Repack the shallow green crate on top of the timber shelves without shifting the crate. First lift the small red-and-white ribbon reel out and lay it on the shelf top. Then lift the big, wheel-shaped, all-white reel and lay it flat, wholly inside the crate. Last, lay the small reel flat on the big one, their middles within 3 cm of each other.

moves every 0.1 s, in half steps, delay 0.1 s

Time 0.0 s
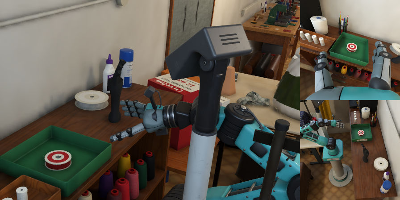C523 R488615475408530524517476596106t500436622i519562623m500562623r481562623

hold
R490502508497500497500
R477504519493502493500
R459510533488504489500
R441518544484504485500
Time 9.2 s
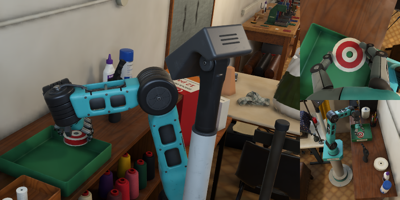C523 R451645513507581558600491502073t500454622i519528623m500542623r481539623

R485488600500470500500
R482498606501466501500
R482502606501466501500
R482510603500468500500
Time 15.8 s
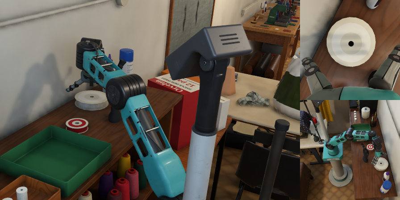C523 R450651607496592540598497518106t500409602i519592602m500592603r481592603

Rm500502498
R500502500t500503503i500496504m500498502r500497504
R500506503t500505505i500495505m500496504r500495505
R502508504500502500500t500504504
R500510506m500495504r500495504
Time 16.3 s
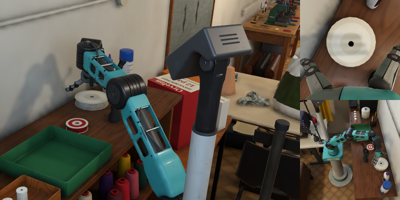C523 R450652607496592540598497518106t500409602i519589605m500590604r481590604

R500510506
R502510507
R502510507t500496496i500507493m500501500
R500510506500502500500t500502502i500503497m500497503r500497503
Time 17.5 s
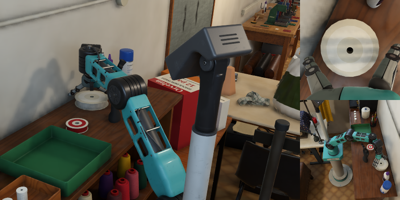C523 R450658611497592540599497515106t500413606i519588607m500584609r481585609

R499510507t500510508i500499501m500494505r500493505
R499510507t500511508m500494505
R499508504t500496496i500502497m500503497r500504497
R500510503t500494495i500500499
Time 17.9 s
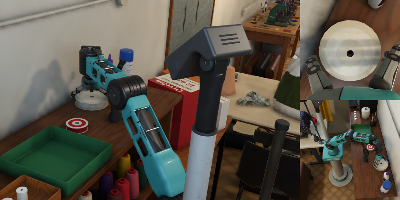C523 R450660612497592540599497515106t500418610i519589606m500581612r481581612

R500508503t500493494i500499501m500506495
Ri500497502r500502498
hold
Rt500501501i500499500m500498501r500498501
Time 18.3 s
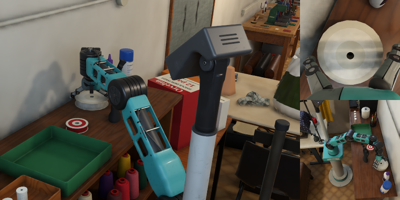C523 R450661613497592540599497515106t500415606i519586608m500586608r481585609

Rt500505504i500498501m500495503r500495503
Ri500495503m500495503r500495503
Rt500505504i500495504m500495504r500495504
Rt500504504i500495504m500495504r500495504
Rt500504503i500495503m500495504r500495504
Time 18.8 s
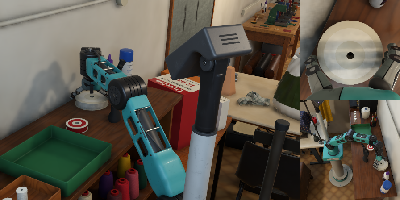C523 R450661613497592540599497515106t500419610i519581611m500580612r481580612

Rt500504503i500497502m500497502r500494504
Rt500500499i500497501m500498501r500494504
Rt500499499i500495503r500499500
hold
Rt500499500
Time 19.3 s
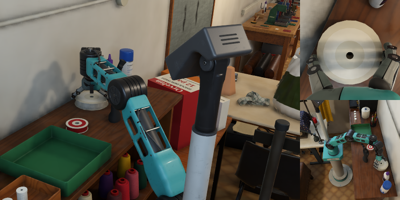C523 R450661613497592540599497515106t500420611i519575615m500576615r481575616

Rt500499500i500497503
Rr500501500
Ri500497502r500501499
Ri500494503
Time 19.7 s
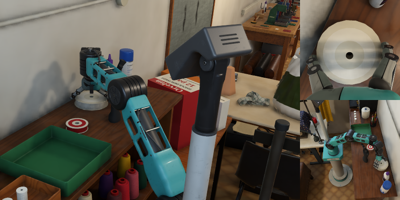C523 R450661613497592540599497515106t500418610i519572618m500576615r481575615

Ri500493504
Rt500504503i500498501m500498501r500498501
Rt500510506i500495502m500495503r500495503
Rt500517509i500492503m500492504r500492505
Rt500516509i500490504m500491504r500492504
Rt500515508i500488505m500490505r500493504
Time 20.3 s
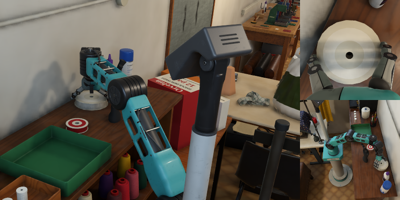C523 R450661613497592540599497515106t500422612i519570619m500575615r481572617

Ri500487506
hold
Rm500490505
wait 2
R500500500
R500496500
R500490497
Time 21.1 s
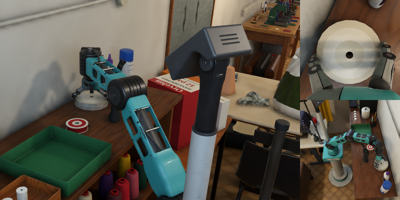C523 R450661612497592540599497515106t500422612i519569620m500574616r481571617

R498480493
R496466480t500513507m500490505
R491458468
R479454446501496501500
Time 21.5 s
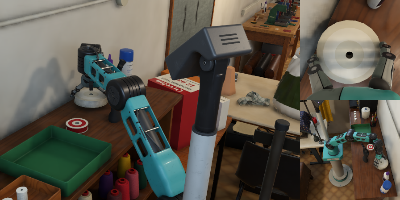C523 R450657611497592540599497515106t500422612i519569620m500574616r481571618

R468458428500492500500
R466462410500486500500
R463474404500482500500
R470474397500478500500
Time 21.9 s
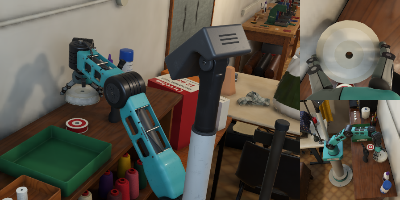C523 R443648594493591540597497523106t500422612i519568620m500573616r481571618

R467482397499474499500i500489504r500496502
R477482395499470501500
R484488393499468501500
R493490391499468501500
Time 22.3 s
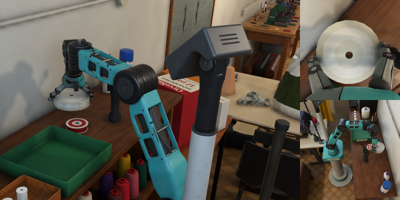C523 R436644572486592538591497541106t500422612i519568620m500573616r481571618

R498494393500468500500
R506496392500468500500
R509498392499466499500
R512498392497466500500
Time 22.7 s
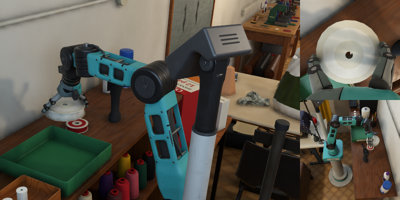C523 R436643548477591534579497562106t500422612i519568620m500573616r481571618

R512500392497468500500
R511500393500470500500
R511500393500470500500
R512498395500474500500
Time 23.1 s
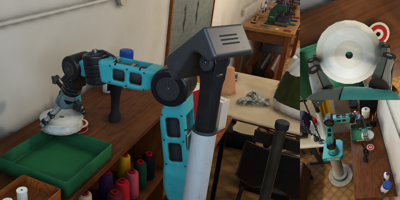C523 R437643525470591527562497578106t500422612i519568620m500573616r481571618

R511498399499478499500
R509500410499482499500
R508500426497486500500
R506498446499490501500
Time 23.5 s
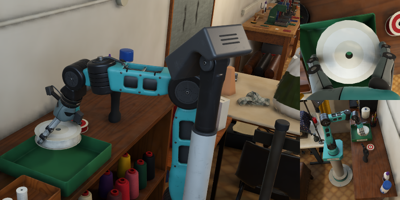C523 R439643504467592522549497587106t500422612i519568620m500573616r481571618

R504498463500494500500
R500500479
R501500490
hold
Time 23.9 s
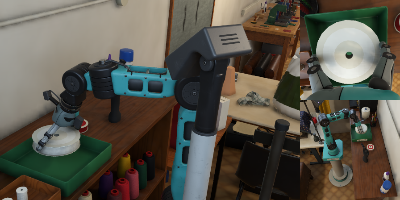C523 R440643497466592521546497589106t500422612i519568620m500573616r481571618

hold
hold
R500508500
R500522500m500490505r500497501
R500540503
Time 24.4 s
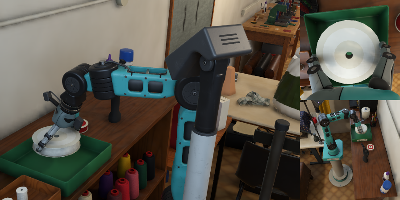C523 R440644497466592521546497589106t500422612i519568620m500573616r481571618

R500550503
R501550501
R501546501
R500536503
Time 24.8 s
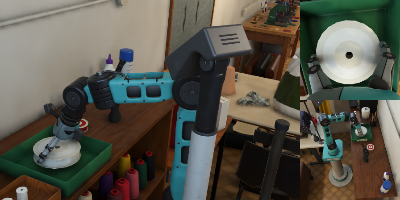C523 R440654497466592521546497589106t500422612i519568620m500573616r481570617

R500526503
R501516501
R500510500t500510506i500492503m500492504r500498501
R500504500t500503502i500497501m500497501r500499500
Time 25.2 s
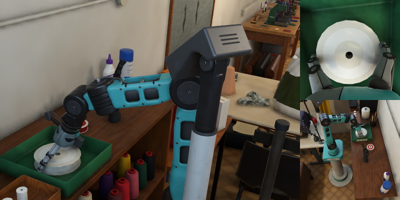C523 R440660498466592521546497589106t500422612i519569620m500573616r481571617

Rt500499500i500500501m500501500r500501500
Rt500499500i500501500
Rt500500499m500501500r500501500
Rt500500499i500500499m500500499r500501499
Rt500498498i500502498m500502498r500503498
Rt500492494i500509493m500509494r500510494
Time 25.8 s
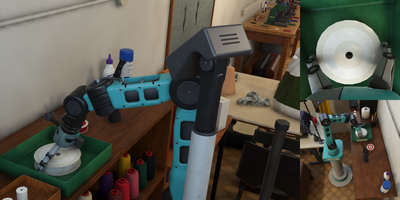C523 R440660498466592521546497589106t500420610i519571619m500575615r481573616

Rt500489490i500517487m500511492r500513491
Rt500492493i500515489r500511493
Rt500497497i500510493m500505496
Rr500503498
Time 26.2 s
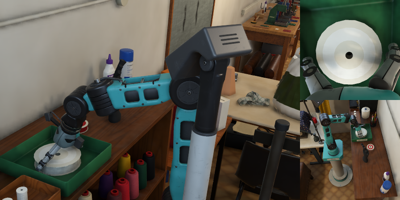C523 R440660498466592521546497589106t500411603i519584609m500584610r481586608

Rt500502502
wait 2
R500490500
R500476500i500499501m500498502
R500456503t500504504i500495504m500494504r500496503
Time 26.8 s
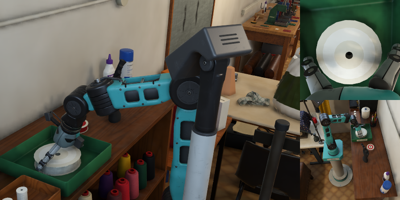C523 R440659498466592521546497589106t500412604i519588607m500586608r481587607

R501442511501500501500t500508506i500491505m500491506r500492505
R503448535503504503500t500510508i500489507m500489507r500489507
R503466559506508505500t500509507i500489507m500489507r500489507
R504484582509510508500t500509506i500490507m500489507r500489507
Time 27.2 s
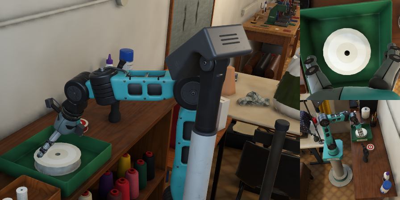C523 R440649501465591522547497588106t500418609i519580612m500578613r481580612

R506496595510510509500t500510507i500489508m500489507r500489507
R506502600510512509500t500510507i500489507m500489506r500489507
R506502600512514511500t500509506i500489505m500489504r500490505
R506500600513516512500t500510505i500488503m500490502r500489503
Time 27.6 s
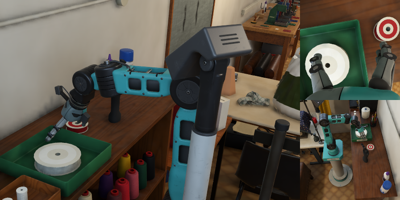C523 R442647521462587531554494584106t500427616i519568620m500566621r481568620

R506500600513516512500t500511504i500496502m500497501r500491502
R506504597512514511500t500510503i500497501m500497500r500497501
R506510592510512509500t500505501m500499500r500499500
R505518575507508507500t500501502i500493501m500495501r500496501
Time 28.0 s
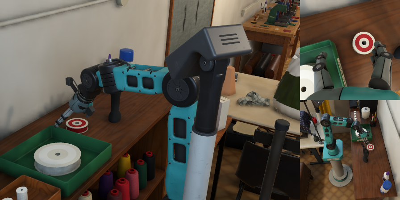C523 R443647542459581543563492577105t500439622i519560623m500558623r481558623

R503524557506506503500t500498500i500500499m500499500r500499500
R502524534504504501500t500502500i500500499m500501500
R501522517503502503500t500509502i500500501m500498501r500498501
R500516506t500516503i500494502m500493501r500493501
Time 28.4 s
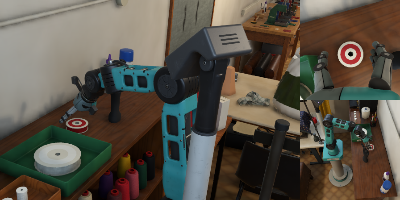C523 R444652555459577548567490574101t500439622i519557623m500555624r481556624

R500510503t500500499i500499500m500500499r500500499
R500504500t500500499i500499500m500501500r500500499
Rt500494498i500502499m500505499r500504499
Rt500496498i500502499
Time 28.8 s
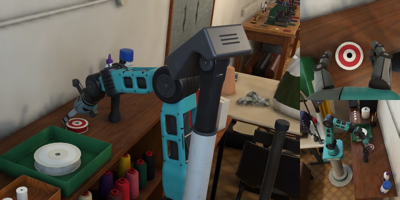C523 R444654556458577549567491573092t500446624i519555624m500553624r481554624

hold
Ri500501499
R500504500
R500508500
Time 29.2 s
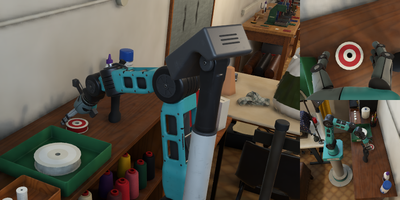C523 R444654556458577549567490573098t500443622i519556623m500556623r481556623

R501512501
R501512501
R500510500
R500510500
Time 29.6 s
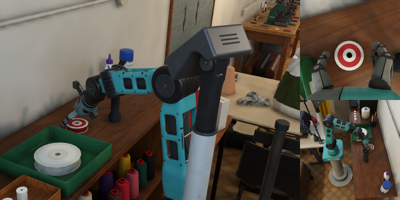C523 R444656556458577549567490573098t500443622i519556623m500556623r481556623

R501510499
R501512499
R500510500
R499510501
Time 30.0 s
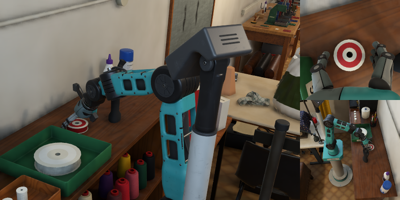C523 R444658556458577549567490573098t500443622i519556623m500556623r481556623

R500512500
R500512500
hold
R500502500
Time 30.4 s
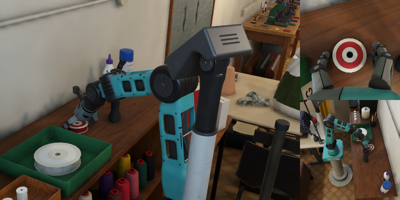C523 R444660556458577549567490573098t500443622i519556623m500556623r481556623

Rt500502500i500498500m500499500r500499500
Rt500506500i500494500m500496500r500495500
Rt500509500i500491500m500492500r500492500
Rt500511500i500490500m500490500r500490500
Ri500489500m500489500r500489500
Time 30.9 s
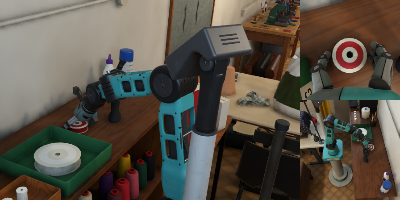C523 R444661556458577549567490573090t500447622i519551623m500552624r481552623

Rt500507500i500489500m500489500r500488500
Rt500505500i500495500m500491500r500495500
Rt500493500i500495500m500502500r500496500
Rt500501501i500499500m500499500r500499500
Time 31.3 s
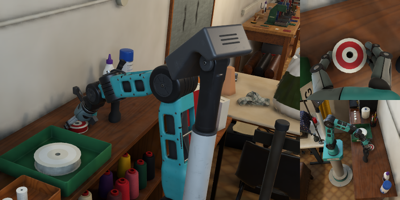C523 R444661556458577549567490573075t500453622i519540623m500543623r481541623

Rt500508501i500496500m500496500r500496500
Rt500518500i500491500m500489500r500491500
Rt500516500r500490500
Rt500515499i500492499m500488499r500488499
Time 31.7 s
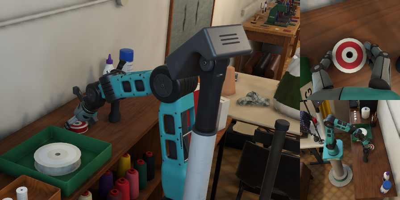C523 R444661556458577549567490573074t500454622i519536623m500543623r481540623

Rm500487499r500487499
hold
R500498500i500499500
R500490500
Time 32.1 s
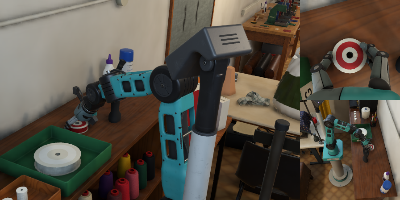C523 R444661556458577549567490573073t500454622i519528622m500543623r481540623

R500476500
R500454497
R500436492500496500500
R499432472500490500500
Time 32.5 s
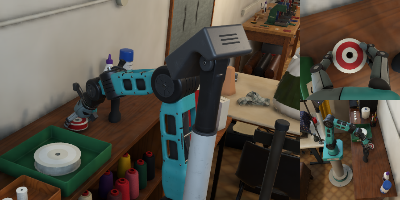C523 R444656556458577549567490573073t500455622i519528622m500543623r481540623

R498444449500486500500
R495464425500482500500
R493486410500478500500
R494498400500474500500
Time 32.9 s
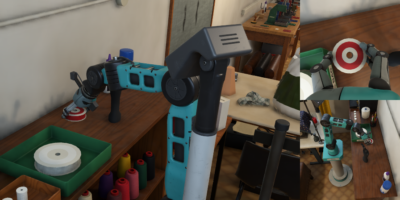C523 R444644548454576545561490578073t500455622i519528622m500543623r481540623

R492504398500472500500
R493504401500472500500
R493504401499474499500
R495504404499476499500
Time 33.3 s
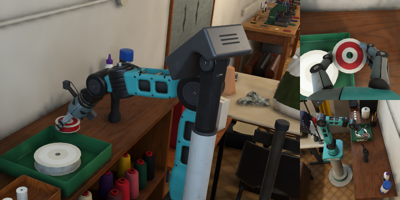C523 R441644524446576535543490590073t500455622i519528622m500542623r481540623

R494504411500478500500
R496502424499484501500
R496502439499488501500
R497502456
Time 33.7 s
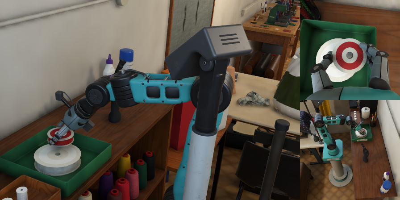C523 R440645505441576526529490595073t500454621i519528622m500542623r481540623

R497500470499496499500
R498500485
R498500493500498500500
hold
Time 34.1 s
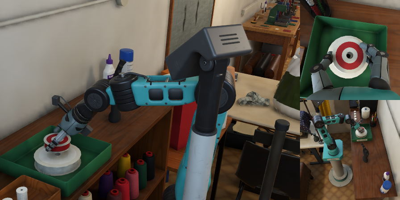C523 R439645498440577523526491596073t500454621i519528622m500542623r481540623

R501500499
hold
hold
R500506500
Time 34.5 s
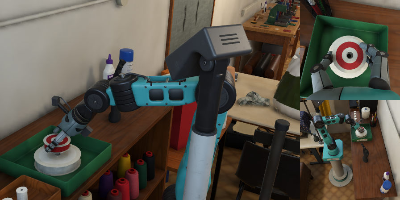C523 R439645498440577523525490596073t500454621i519528622m500542623r481540623

R500516500
R500524500
R500528500
R500526500
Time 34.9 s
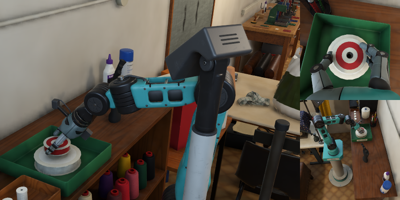C523 R439647497440577523525490596073t500454621i519528622m500542623r481540623

R501522501
R501514501
R500508500t500511500m500491500r500491499
Rt500504500m500497500r500497500
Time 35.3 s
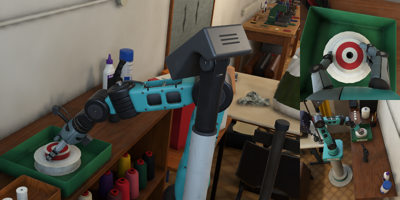C523 R439653498440576523525490596073t500455621i519528622m500542623r481540623

Rt500499500m500501500r500501500
Ri500501500
Rt500499500i500502500m500501500r500501500
Rt500499500
Rt500497500i500504500m500503500r500503501
Rt500494500i500509500m500507500r500507501
Rt500492500i500516501m500509501r500512501
